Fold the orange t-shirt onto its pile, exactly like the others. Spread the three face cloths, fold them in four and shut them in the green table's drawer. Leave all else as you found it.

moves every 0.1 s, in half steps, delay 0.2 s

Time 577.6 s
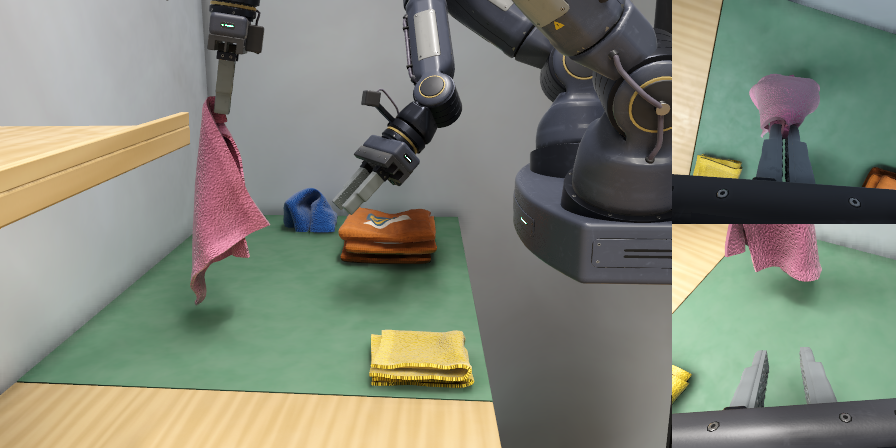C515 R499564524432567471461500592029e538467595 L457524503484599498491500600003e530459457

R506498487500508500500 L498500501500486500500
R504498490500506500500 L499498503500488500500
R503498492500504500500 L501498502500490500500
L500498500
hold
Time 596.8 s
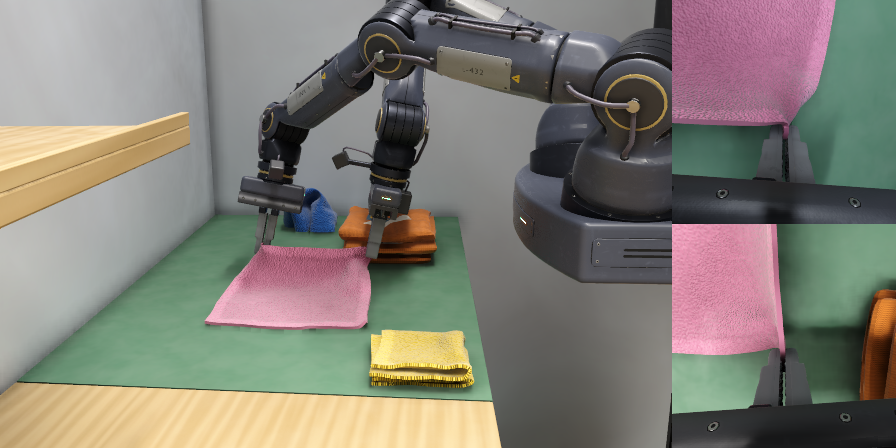C515 R512593551478598501503500600003e535479604 L463593557479596483402480505003e521500513

R505524522 L506524519498502501500
R503516514501502497500 L503516514498502501500
R504508505501502497500
R503502501 L503502501
R502500499
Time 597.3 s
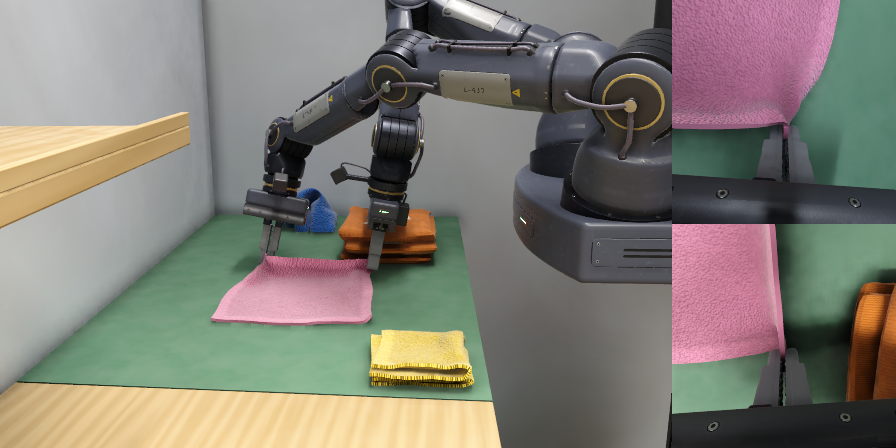C515 R512599557482598501506500600003e534483607 L464599563478596481402479508003e524510519

hold
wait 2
R501498497 L500496496
R500498496
hold
hold
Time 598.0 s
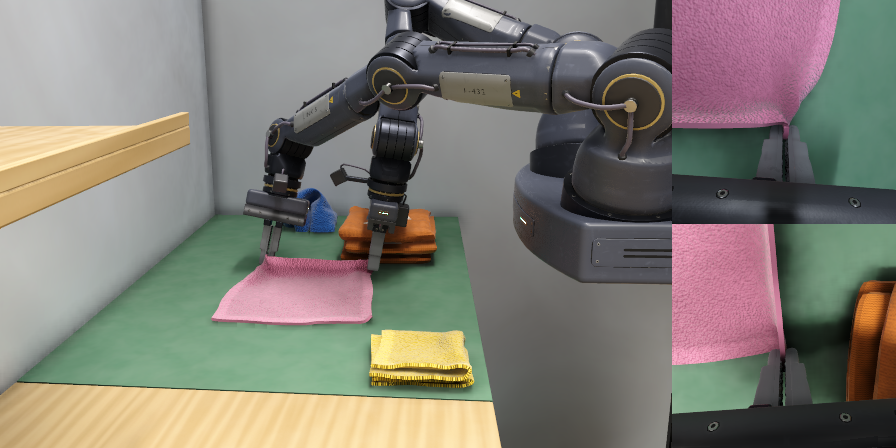C515 R512600557483599501506500600003e534484607 L464599563478596481402479508003e524511520

hold
R502498499500500500510 L501498497500500500510
R503498501500500500513 L501498497500500500513
L502500499
R503498501501502502522 L502498499500500500522
R503498501 L502498499
R503498503500500500508 L502498499500500500510
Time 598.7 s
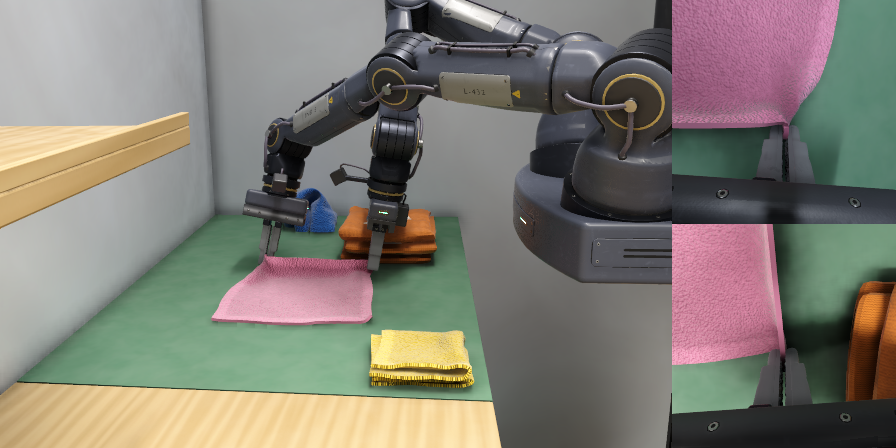C515 R512600557483599501506500600008e534484607 L463599563478596481402479508006e524512520

R503498501500500500500
R504496500500500500503 L502498499
R504492498 L502494499502504499500
R502486499 L500486500504508498504
R502478499499502498500 L500478500504510498500
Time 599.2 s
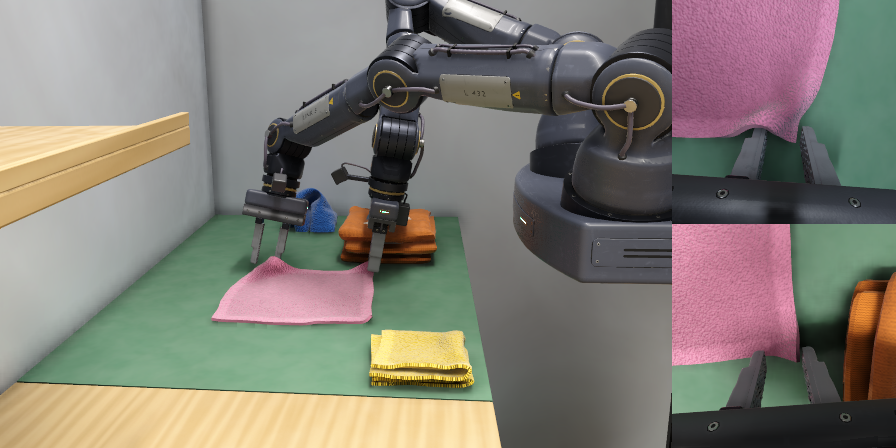C515 R513599558483598501507500600033e535483607 L463599563478596481402480508030e524512520

R504472498500502496503e512484508 L499470503506514498500
R504470498500502496500 L501468502507518497500
R501470497500502496500 L498468501507518497500
R501474497500502496500 L500474500505520496500
R501478497498500496500 L500478500502520495500
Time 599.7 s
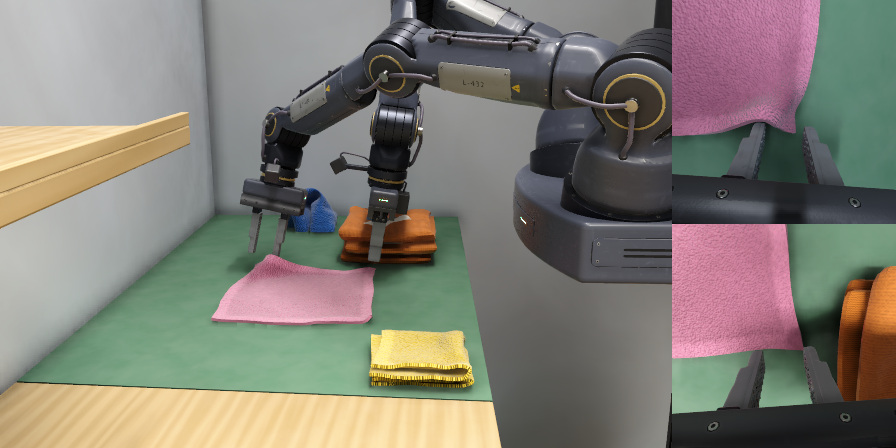C515 R513594558485599501508500600036e537479609 L463594564479597487403481518034e523505517

R502484499498500496500 L502484499500520496500
R502488499 L501488497499520498500
R503490497501502497500 L501490497497524499500
R503490497 L501490497497526497500
R501490497 L500490496497528497500
